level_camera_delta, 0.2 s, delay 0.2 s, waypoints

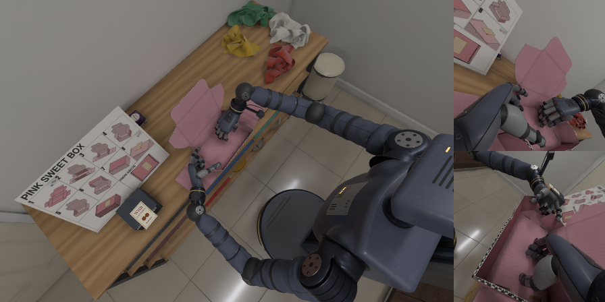R -21 872 418, 0 100 1, -69 0 -72, 39, tips 15 19 124, 21 73 125, 4 74 125, -12 75 122, -27 77 109. L -110 817 288, 60 15 78, 79 4 -62, 64, tips 15 6 125, 16 -100 124, 6 -45 75, -10 -40 66, -21 -39 59. Base. Camera 1749, -4 93 36, 100 4 0

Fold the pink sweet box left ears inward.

R499515501500500499501t500500501i500501500m500501501r500500500l500500500 L496501503499500498504t500500500i495491497m500501499r500500500l500500500 B500500500
